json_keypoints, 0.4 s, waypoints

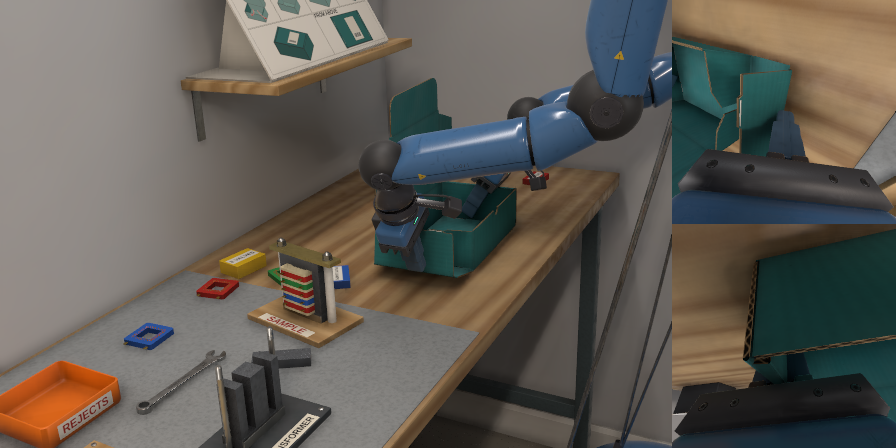R 452 -104 28, 51 1 -86, -3 100 -1, 13. L 418 219 46, 2 -45 -89, -3 89 -45, 0. Base. Camera -143 1323 595, 51 -78 -36, -85 -52 -7
{"right": {"points": [391.6, -105.4, 131.8, 452.8, -120.9, 28.5, 451.9, -87.8, 28.2]}, "left": {"points": [416.2, 272.8, 153.0, 418.0, 228.2, 41.2, 418.6, 210.3, 50.1]}, "base": [0.0, 0.0, 0.000]}

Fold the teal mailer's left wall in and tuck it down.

{"right": {"points": [391.4, -105.4, 123.7, 452.7, -114.3, 20.4, 452.2, -94.3, 20.3]}, "left": {"points": [422.7, 256.0, 177.6, 433.1, 224.0, 57.0, 434.8, 163.2, 94.3]}, "base": [-0.1, 0.3, 0.001]}
